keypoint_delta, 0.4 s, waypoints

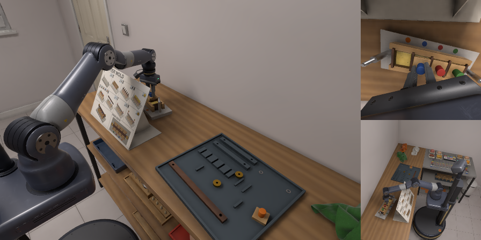R -174 559 1082, -1 100 0, -87 -1 49, 20. Base. Camera 649, 0 57 82, 100 0 0

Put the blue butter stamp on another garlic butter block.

R499508499493500507511500497 B500500500
